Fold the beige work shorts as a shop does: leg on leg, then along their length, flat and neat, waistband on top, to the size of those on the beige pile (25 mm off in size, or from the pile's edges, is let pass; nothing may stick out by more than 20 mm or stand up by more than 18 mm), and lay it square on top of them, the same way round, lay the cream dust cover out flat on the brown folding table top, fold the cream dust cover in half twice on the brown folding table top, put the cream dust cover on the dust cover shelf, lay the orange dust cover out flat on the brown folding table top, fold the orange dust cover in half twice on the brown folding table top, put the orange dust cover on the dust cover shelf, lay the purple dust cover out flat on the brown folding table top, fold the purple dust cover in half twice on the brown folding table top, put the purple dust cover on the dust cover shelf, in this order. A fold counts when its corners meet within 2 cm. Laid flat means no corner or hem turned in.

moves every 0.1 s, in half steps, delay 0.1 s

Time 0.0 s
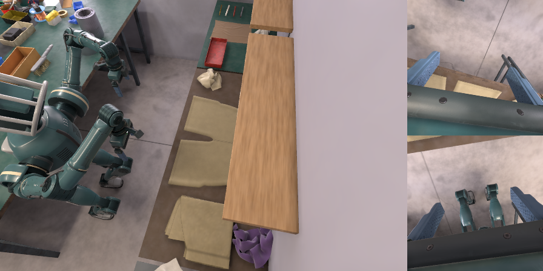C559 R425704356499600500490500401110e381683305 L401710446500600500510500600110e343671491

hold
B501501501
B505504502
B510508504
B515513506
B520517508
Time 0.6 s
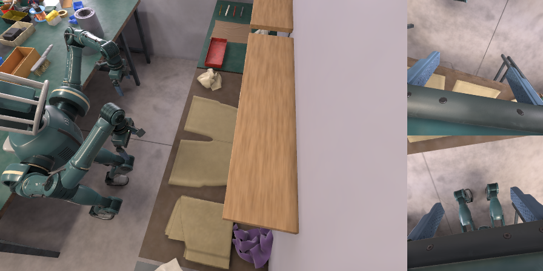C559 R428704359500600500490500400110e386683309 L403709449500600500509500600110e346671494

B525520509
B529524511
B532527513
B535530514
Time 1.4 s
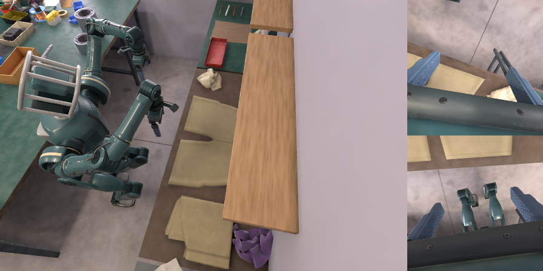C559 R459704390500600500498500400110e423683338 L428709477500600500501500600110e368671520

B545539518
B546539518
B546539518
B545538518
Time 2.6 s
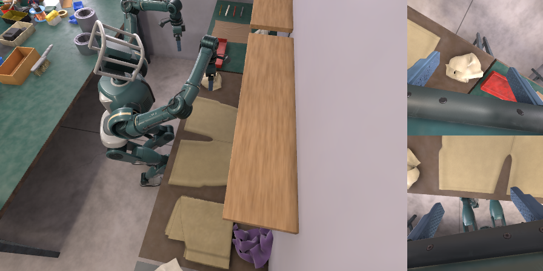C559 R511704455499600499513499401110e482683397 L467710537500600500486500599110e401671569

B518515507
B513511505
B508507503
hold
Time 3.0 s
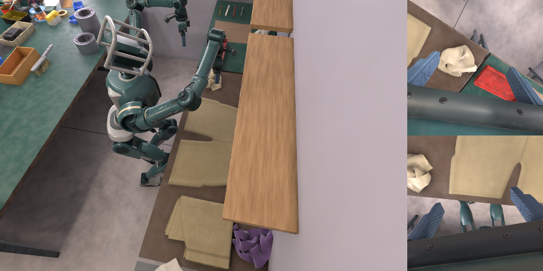C559 R517704464500600499515499401110e488683404 L472710545500600500484501599110e404671575

hold
hold
hold
hold
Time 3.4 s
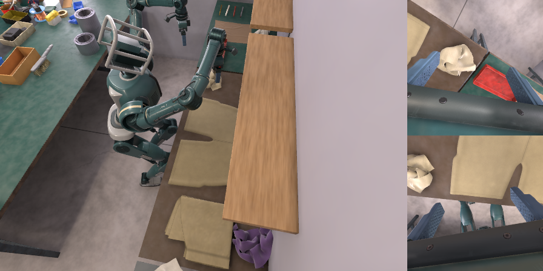C559 R517704464500600500515500401110e488683404 L472709545500600500484500599110e404671574

R500510500501508497460
R499522498501516495460e500500479
R502534496503524494460e500502472
R502542496502532492460
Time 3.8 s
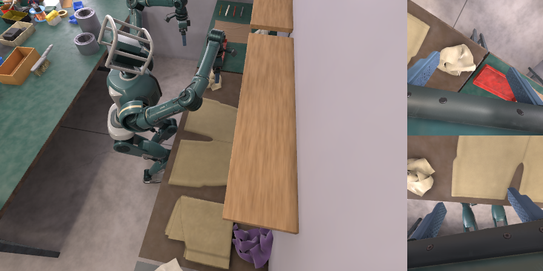C559 R518707464502600500507500400093e488683400 L472710545500600500484500599110e404671575

R504546495501534490460
R507544496503534489461
R507544496504534491500
R507544496504536491500
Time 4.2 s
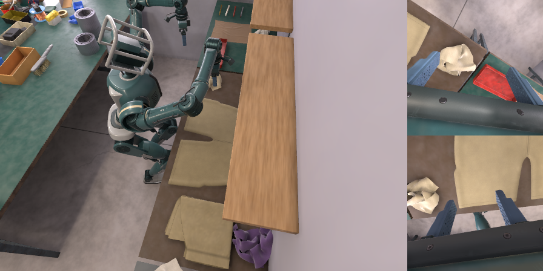C559 R519717463510600501481503402057e489686395 L472710546500600500484500599110e404671575

R508542493503536489500
R508542493503534489500
R508542493503534489500
R509542492503534489500
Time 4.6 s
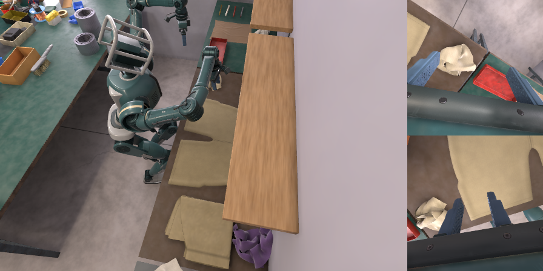C559 R520727462518598499456507410040e490688391 L472710545500600500484500599110e404671575

R509540492504534491500
R509540492504534491500
R509538492504534491500e500500496
R510534494506534490500
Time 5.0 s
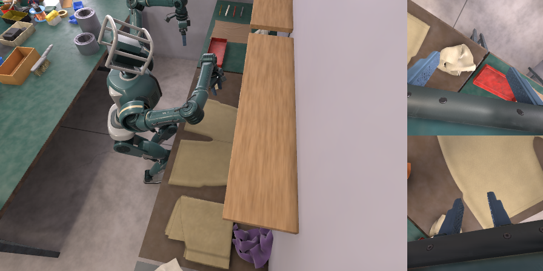C559 R522736461524597497435514425040e490689390 L472710545500600500484500599110e404671575

R511530496510534490500
R514530496513532490500
R518528494513532490500
R521528492513532490500
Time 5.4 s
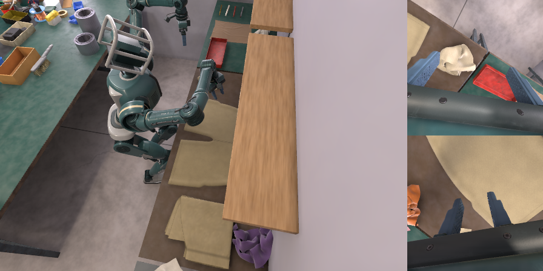C559 R525742459531595497420524445040e491691388 L472710545500600500484500599110e404671575

R524528493513532490500
R527528491513532490500
R529528490514532488500
R532528491514532488500
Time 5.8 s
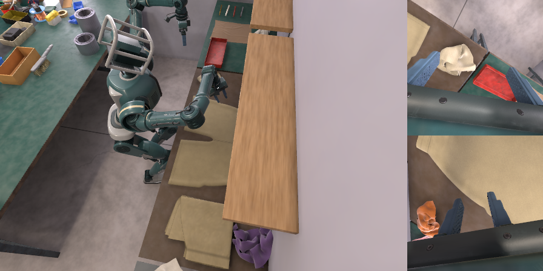C559 R531748458537593498411535469040e491694386 L472710546500600500484500599110e404671575

R533528493513532490500
R534528492513532490500
R534528492513532490500
R534526492515532489500
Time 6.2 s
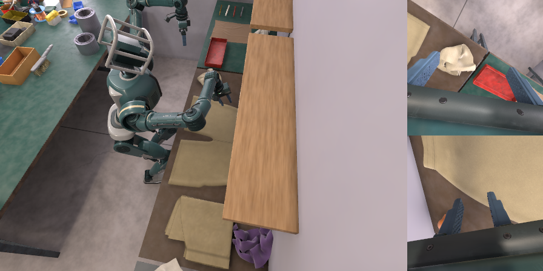C559 R538755456544590497410544495040e493698386 L472710546500600500484500599110e404671575

R533524490515532489500
R535520489512532489500
R535520489512532489500
R533520490513532490500
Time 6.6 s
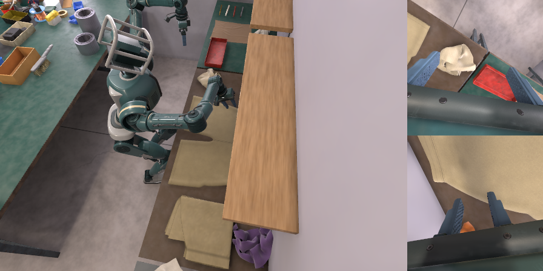C559 R546760454550587495416550522040e494702387 L472710545500600500484500599110e404671575

R535518489515532489500e505510509
R533518490515532489500
R533516490516530491500
R533514490517530493500
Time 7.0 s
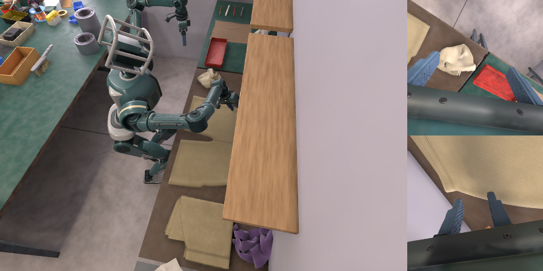C559 R553764452554584491428551547040e495704389 L472710546500600500484500599110e404671575

R533514490518530494500
R532514491520530495500
R533514490520530495500
R535514489520530495500
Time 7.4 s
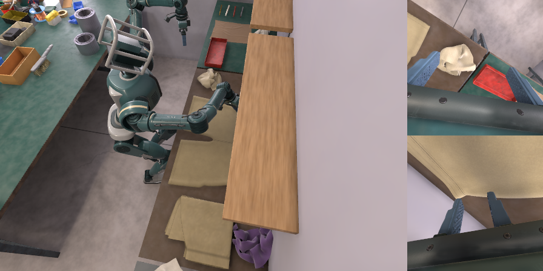C559 R561767450555583491443545569040e497709390 L472710546500600500484500599110e404671575

R534514492520530495500
R536514491520530495500
R536512491519530493500
R535510489519528493500
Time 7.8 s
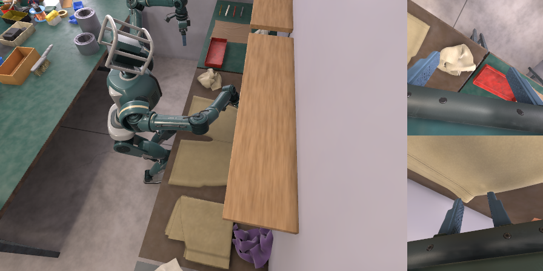C559 R569770448555583490463535586040e498713392 L472710546500600500484500599110e404671575

R536510491520528495500
R538510490520530495500
R536508491520530495500
R536508491520530495500
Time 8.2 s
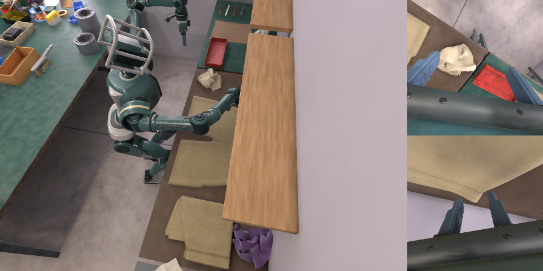C559 R577772446556582490484522596040e499717394 L472710546500600500484500599110e404671575

R538506490519530496500
R538506490518530494500
R533504490518526494500
R530504492516522495500
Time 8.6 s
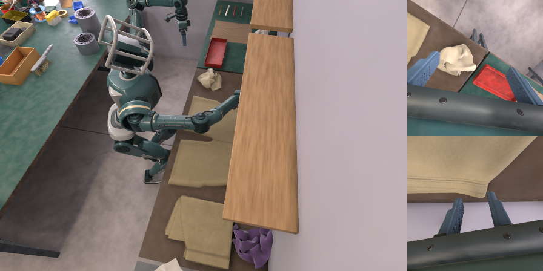C559 R585774444556582489507508599040e499720399 L472710546500600500484500599110e404671575

R524502493511516496500
R517500497508512498500
R508500498
R501500502502502499500
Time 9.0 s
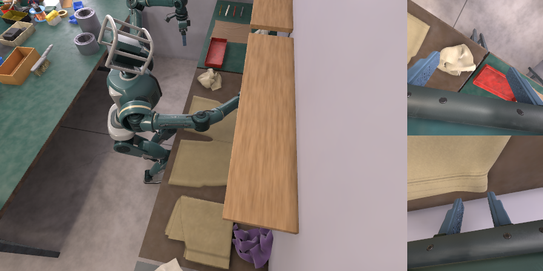C559 R589774442557582490519499598040e499722403 L472710545500600500484500599110e404671575

R500500500
hold
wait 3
L497500499
L495500499497500499500
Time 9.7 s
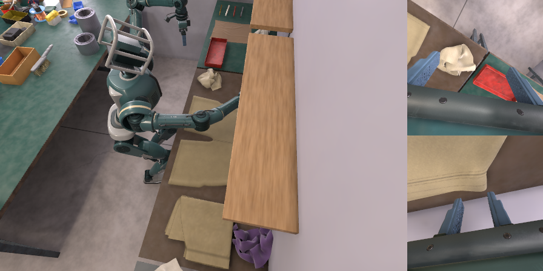C559 R589774442557582490519499598040e499722402 L472710545500600500484500599110e404671575

L492498498496502498500
L489498497494502497500
L485498497493502495500e488524519
L480498498492504493500e486530524
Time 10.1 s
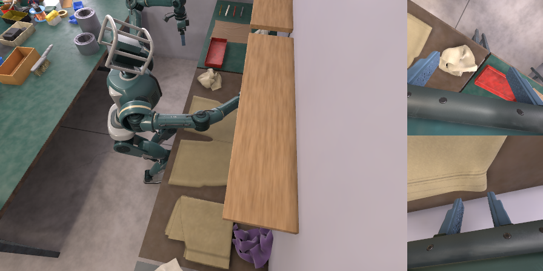C559 R589774442557582490519499598040e499722402 L470709545502600496485504599110e401674577

L476496495490504494500e485532525
L475496493489506493500e482536524
L473498493488506491500e480542525
L470498492488506491500e482550529
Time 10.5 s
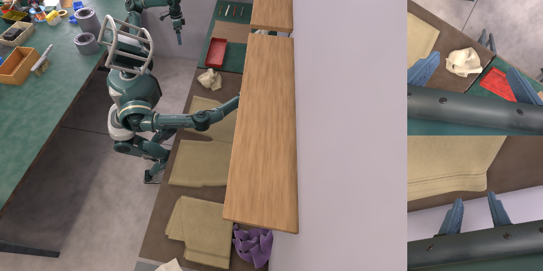C559 R589774442557582490519499598040e499722402 L465709544508599488490513599110e397682583

L465498492487508489500e483556531
L464500491486510487500e482562529
L462500490485510486500e486568527
L461502488485510486500e490574527
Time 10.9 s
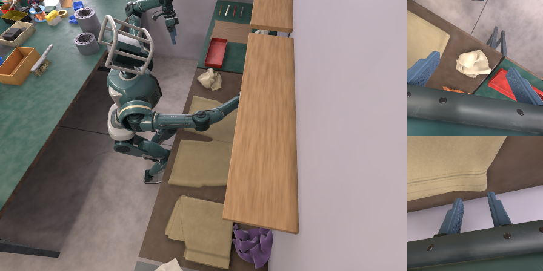C559 R589774442557582490519499598040e499722402 L457708542516596478498523597110e393696589

L461504488486510483500
L461508488485512481500
L461510488486512480500
L462512487487512477500
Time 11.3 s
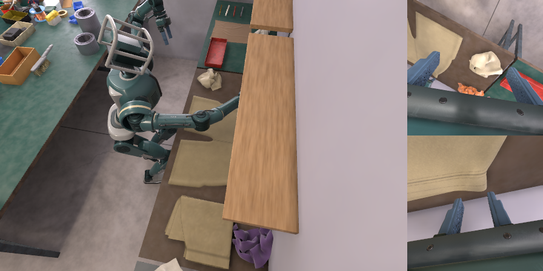C559 R589774442557582490519499598040e499722402 L448709539527590465510533594110e393715594

L473516490485508481500
L503522498483502494500
L534526503481496507500e530552499
L548528502479494512500e542548497
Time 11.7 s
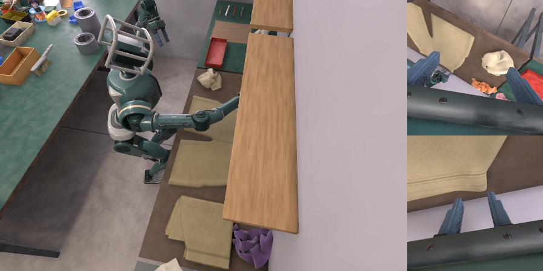C559 R589774443557582490519499598040e499722402 L446713537534582454516543589110e398731595

L550530499482496513500e544544496
L551534492485498513500e544538493
L553534483487498514500e552536491
L553534476489500513500e557534488
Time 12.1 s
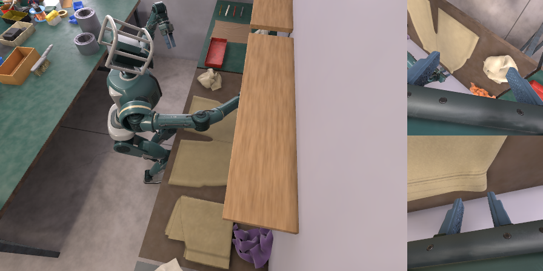C559 R589774442557582490519499598040e499722402 L457720537527578444509556582110e409740593

L551536468492504514500e556528486
L549536460495506515500e560522484
L546536455498506513500e562516480
L544536449503506512500
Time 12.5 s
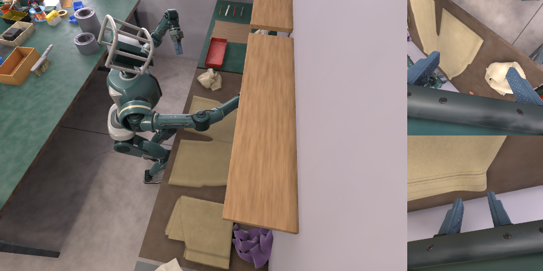C559 R589774442557582490519499598040e499722402 L468728529517577439505561579110e422745590

L541536446504508511500
L536536442509508511500e564498475
L531536443512508509500e559490478
L527536443514508508500e556484477
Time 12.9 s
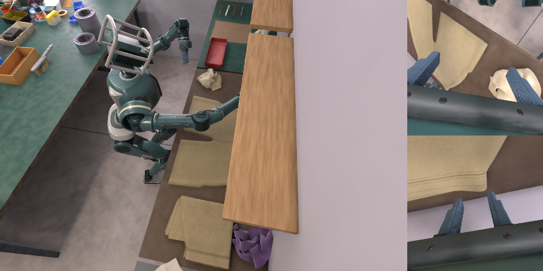C559 R589774442557582490519499598040e499722402 L477736517506582443505557582110e437744584

L524536445516510507500e556484472
L520536447518510503500e555482468
L517536449520508502500e550478471
L513536455520506502500e546474471
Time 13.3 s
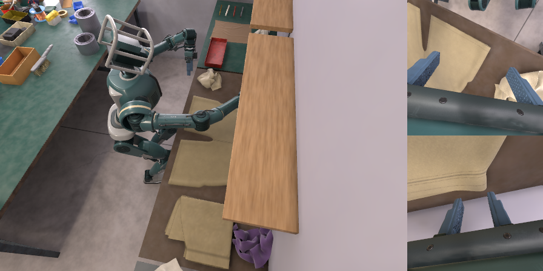C559 R589774442557582490519499598040e499722402 L482745505498589454508546588110e449740578

L512534461522506501500e543474471
L510534466522506499500e539472471
L509532472521506497500e533470474
L508530477521506497500e530470476
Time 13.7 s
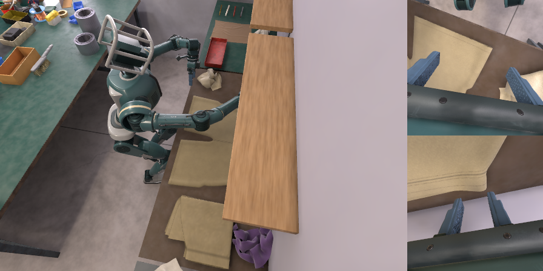C559 R589774442557582490519499598040e499722402 L485752497495595469512531594110e458734572

L508528482521504497500e526472478
L507526484519504496500e524472474
L507524489519504496500e520476482
L508522493517504497500e516478484
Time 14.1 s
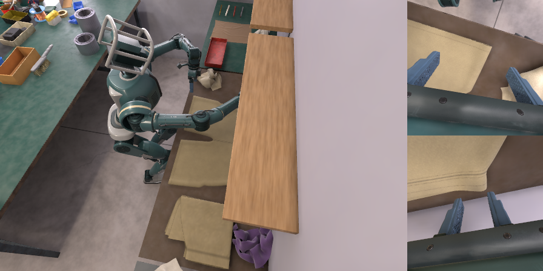C559 R589774442557582490519499598040e499722402 L487758493496599485516516597110e463728567

L507518496516502495500e515480482
L505514497513502495500e510482490
L503512498510502497500e510486485
L504510500508500498500e507488492
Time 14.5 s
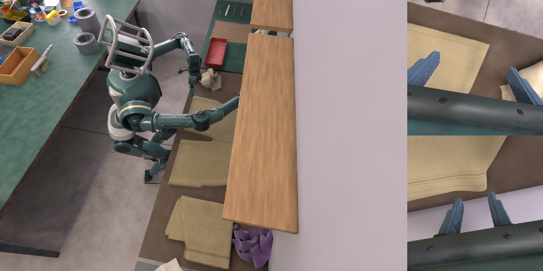C559 R589774442557582490519499598040e499722402 L488762492499600496519504598110e466725564

L503506501506500499500
L502504499
L500502500502500499500
hold
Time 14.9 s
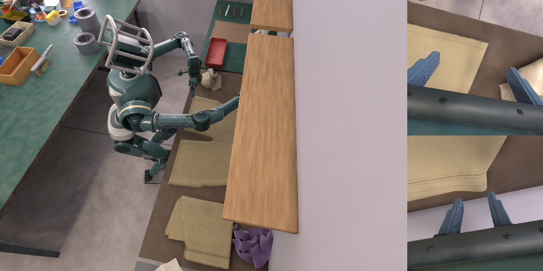C559 R589774442557582490519499598040e499722402 L489763492500600499519501598110e467724563

hold
hold
R502504499 L500508500500500500460
R502506499 L500516500500500500460
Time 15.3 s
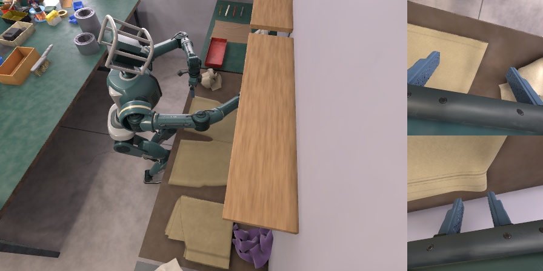C559 R590775442557582490519499598040e499722402 L488765492500600500519500598101e467724563

R504510500 L502526499500500500460
R506512499 L502534499500500500460
R506514499 L499536498500502500460
R503512498 L499536498500502500462
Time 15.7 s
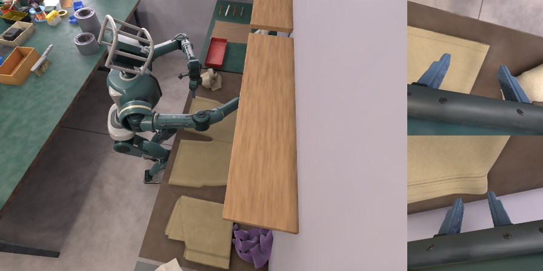C559 R591777442557582490519499598040e499724404 L489771492500600500519500598069e467727563

R503512498 L502538499499500498500
R506514499 L502538499
R505514501 L500534500
R504510500 L500528500
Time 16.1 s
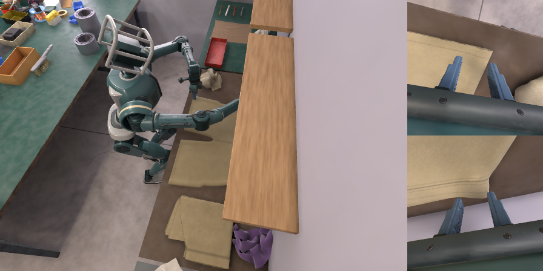C559 R592780442557582490519499598040e499725405 L489779492500600500519500598040e466732563

R503506498 L500520500
R502506499 L499514498
L499508498
hold
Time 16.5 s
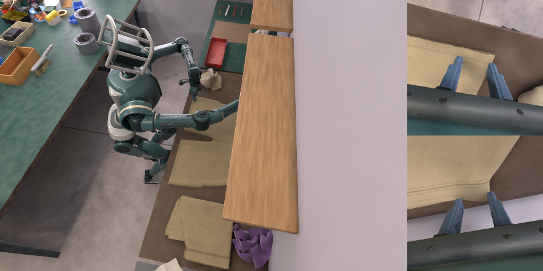C559 R592781442557582490519499598040e499726406 L489782492501600500519500598040e466733563

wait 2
L502502499
L502506499
L500506500
L500506500
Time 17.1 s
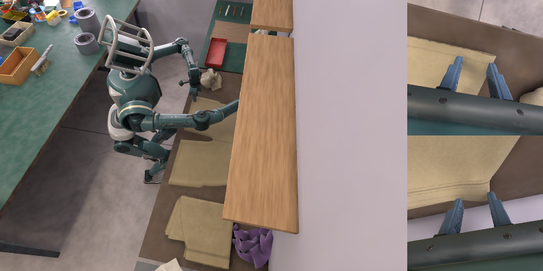C559 R592781442557582490519499598040e499726406 L489783491501600500519500598040e466734563

L500506500
L500506500
L500506500
L500506500
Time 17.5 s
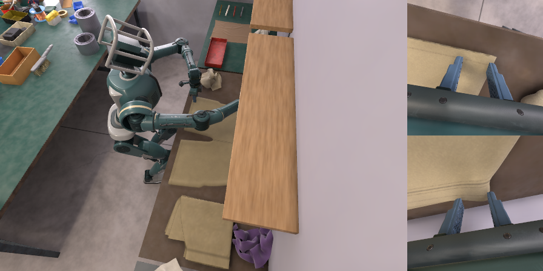C559 R592781442557582490519499598040e499726406 L489784491501600500519500598040e466735563

L500506500
L499506498
L499506498
L499508498
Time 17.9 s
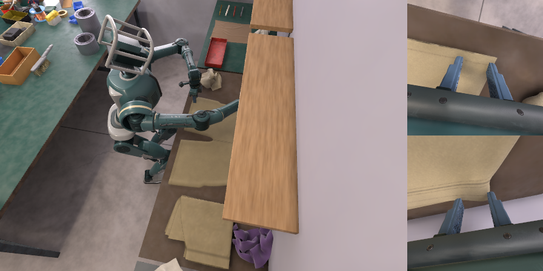C559 R592781442557582490519499598040e499726406 L489785491501600500519500598040e466735563

L500500500
hold
hold
hold
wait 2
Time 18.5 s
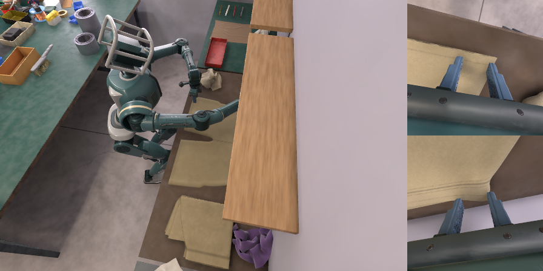C559 R592781442557582490519499598040e499726406 L489785491501600500519500598040e466735563

L499502498
hold
L500504500
L500506500
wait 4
L500506500501500502500
hold
hold
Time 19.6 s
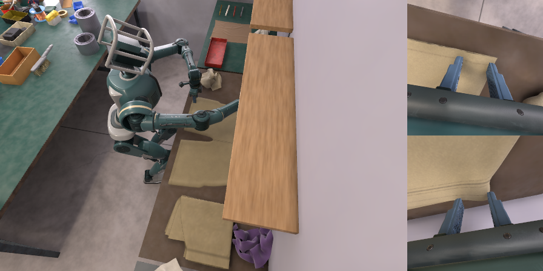C559 R592781442557582490519499598040e499726406 L489785491500600500519500598040e466735563

L499506498500500500497
L498506497
L498506497500500500497
L498506497500500500497
L499506494
